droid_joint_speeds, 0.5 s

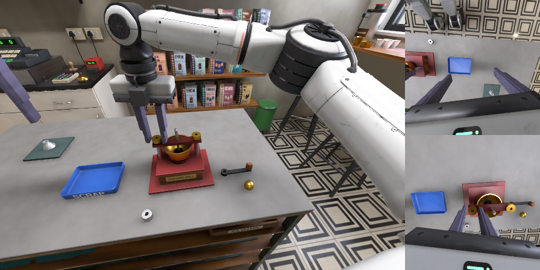R joints 107 10 -92 69 106 -97 -97, 512 -26 154, 0 0 -100, -39 -92 0, 35. L joints 130 32 -115 64 -60 103 -152, 530 270 264, 0 0 -100, 0 100 0, 128. Torso joints 313. Base. Camera 151 -30 434, 73 -27 -63, -35 -94 0

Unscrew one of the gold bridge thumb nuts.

[0.08, -0.01, -0.13, -0.01, 0.12, 0.07, 2.20, 0.73, 0.00, 0.00, 0.00, 0.00, 0.00, 0.00, 0.00, 0.00, 0.001, 0.000, 0.000, 0.000]
